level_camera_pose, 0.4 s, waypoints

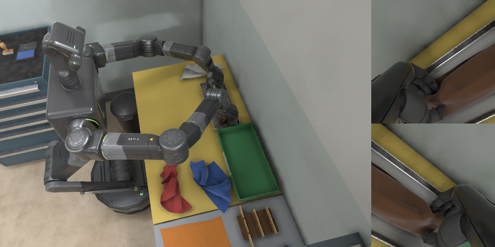R 128 1007 630, -24 97 -4, 95 24 21, 30, tips 15 24 125, 21 69 125, 4 69 125, -12 69 122, -28 71 109. L 85 1007 835, -23 97 -7, -95 -24 -22, 29, tips 15 -25 124, 21 -69 125, 4 -69 125, -12 -69 122, -28 -71 109. Base. Camera 1037, -5 86 52, 100 6 0
R532752407476597496595524521030t500500500i500500500m500500500r500500500l500500500 L521752459477597493405476478029t500500500i500500500m500500500r500500500l500500500 B500500500

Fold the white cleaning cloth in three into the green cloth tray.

R528733404486599497596514523030 L517733457486599497404486478030m500499500
